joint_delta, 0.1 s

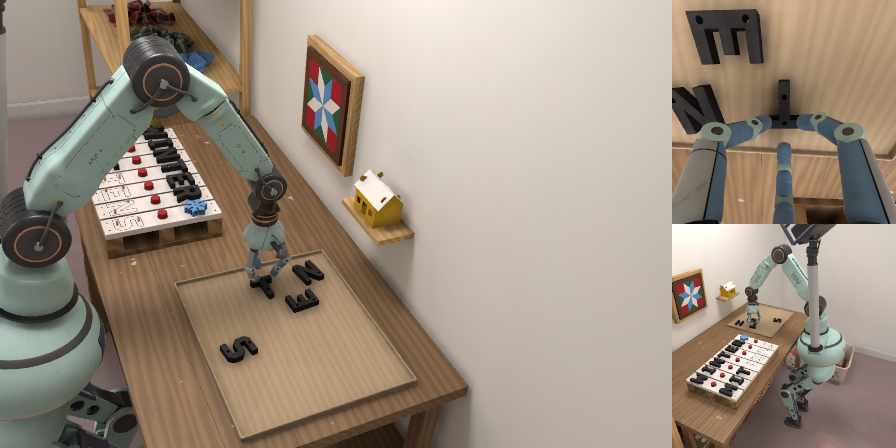R joints 2 26 113 1 32 -156, 431 -11 52, 0 0 -100, -89 45 0, 34, tips 0 -25 146, 22 13 146, -22 13 146. Torso joints 246. Base. Camera -56 -1130 1077, 42 70 -58, 89 -45 9

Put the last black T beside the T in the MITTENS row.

R499516500500484496501t500500500i500500500m500500500 B500500500
